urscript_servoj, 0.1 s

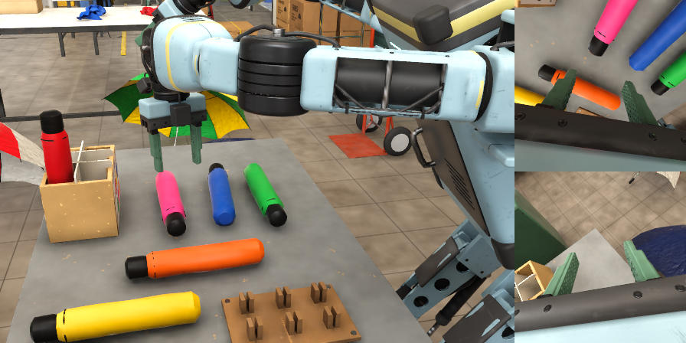R joints 140 57 -107 98 -122 66 65, 665 -396 322, 73 -23 -64, -29 -96 2, 65. L joints 120 0 -96 62 95 -91 1, 561 -18 163, -4 8 -100, -87 -49 0, 65. Torso joints 403. Base. Camera 441 860 548, -3 -91 -42, -100 3 1
servoj([2.4412, 1.0005, -1.8694, 1.7093, -2.1363, 1.1433, 1.1392]) # right
rq_move(105) # right
servoj([2.0895, 0.0005, -1.6671, 1.0835, 1.6550, -1.5934, 0.0228]) # left
rq_move(104) # left
set_torso([0.403])
set_base([0.000, 0.000, 0.0000])

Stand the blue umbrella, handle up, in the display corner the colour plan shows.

servoj([2.4419, 0.9989, -1.8693, 1.7100, -2.1364, 1.1457, 1.1403]) # right
servoj([2.0899, 0.0042, -1.6669, 1.0895, 1.6540, -1.5912, 0.0254]) # left
set_base([-0.003, -0.001, -0.1180])
